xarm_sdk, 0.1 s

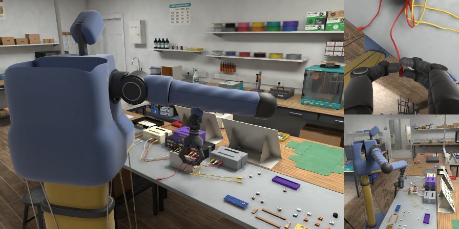R 324 -459 150, -18 7 -98, 12 -99 -9, 2, tips 0 -15 158, 15 6 161, -15 14 161. Base. Camera -1071 -642 890, 93 19 -30, 20 -98 -1
arm.set_servo_cartesian([323.7, -459.4, 149.9, -174.8, 9.6, 8.0])
arm.set_gripper_position(13)
arm.move_thumb(0.0, -14.9, 158.4)
arm.move_index(15.2, 5.9, 160.5)
arm.move_middle(-15.2, 14.1, 161.0)
base.move(0.0, 0.0, 0.0)

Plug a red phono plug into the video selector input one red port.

arm.set_servo_cartesian([326.8, -459.0, 155.4, -174.7, 10.2, 6.9])
arm.set_gripper_position(0)
arm.move_thumb(0.0, -11.9, 157.3)
arm.move_index(15.2, 3.8, 159.1)
arm.move_middle(-15.2, 11.0, 159.6)
